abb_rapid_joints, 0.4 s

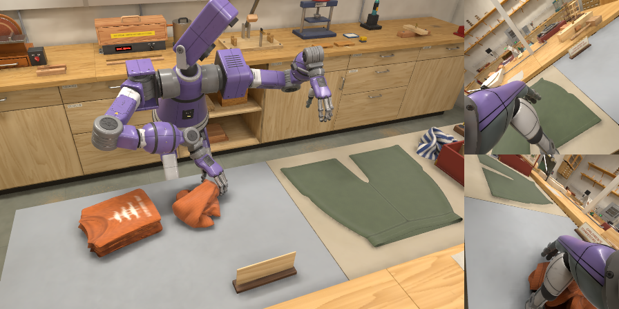R joints 117 34 -109 130 -144 62 -104, 410 11 824, 1 1 -100, 80 60 1, 90, tips 15 -6 124, 21 99 125, 4 99 125, -12 100 122. L joints 5 72 68 119 85 -97 12, 369 450 1061, 0 0 -100, -100 0 0, 96, tips 15 12 123, 21 -106 124, 4 -106 125, -13 -107 122. Torso joints 363. Base. Camera 1404 -284 1721, -76 28 -58, 33 94 2
T_ROB_R: MoveAbsJ [117.1,33.8,-109.4,130.2,-144.4,62.0,-103.9], vmax, fine, tool0;
T_ROB_R: g_MoveTo 90.0;
T_ROB_R: Set_thumb [15.1,-5.7,124.2];
T_ROB_R: Set_index [21.0,99.4,125.2];
T_ROB_R: Set_middle [4.0,99.2,125.3];
T_ROB_R: Set_ring [-12.4,100.2,121.7];
T_ROB_L: MoveAbsJ [5.1,72.0,68.1,119.1,84.9,-97.3,12.3], vmax, fine, tool0;
T_ROB_L: g_MoveTo 96.0;
T_ROB_L: Set_thumb [15.0,12.0,123.1];
T_ROB_L: Set_index [21.1,-105.7,124.2];
T_ROB_L: Set_middle [4.0,-106.2,125.3];
T_ROB_L: Set_ring [-12.6,-106.9,121.5];
Set_torso [363.0];
Set_base [0.0,0.0,0.0];

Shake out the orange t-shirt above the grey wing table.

T_ROB_R: MoveAbsJ [116.0,33.7,-109.9,129.4,-145.5,61.6,-104.1], vmax, fine, tool0;
T_ROB_R: Set_thumb [15.1,-6.1,124.7];
T_ROB_R: Set_index [21.0,98.9,125.1];
T_ROB_R: Set_middle [4.0,99.4,125.3];
T_ROB_R: Set_ring [-12.5,100.6,121.7];
Set_base [-0.1,-0.1,0.0];
